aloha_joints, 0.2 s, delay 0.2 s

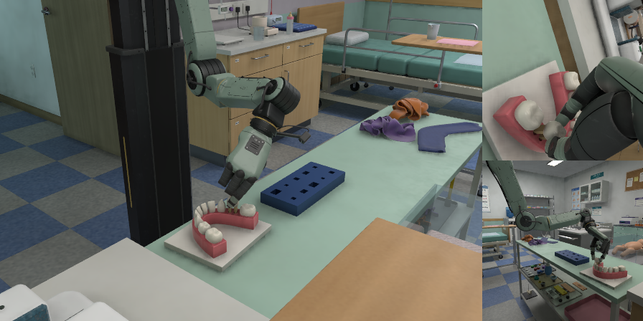R joints 11 12 89 -42 -92 35, 517 -228 87, -40 -18 -90, 49 -87 -4, 9, tips 20 36 149, 21 73 151, 8 54 76, -14 52 68. Torso joints 755. Camera 1185 -882 605, -64 65 -41, 71 70 0
[0.191, 0.206, 1.555, -0.726, -1.609, 0.619, 0.07, 0.020, 0.036, 0.149, 0.021, 0.073, 0.151, 0.008, 0.054, 0.076, -0.014, 0.052, 0.068, 0.755]

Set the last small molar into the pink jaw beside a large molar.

[0.191, 0.201, 1.518, -0.725, -1.577, 0.647, 0.00, 0.022, 0.047, 0.147, 0.023, 0.063, 0.147, 0.008, 0.053, 0.077, -0.014, 0.052, 0.068, 0.755]
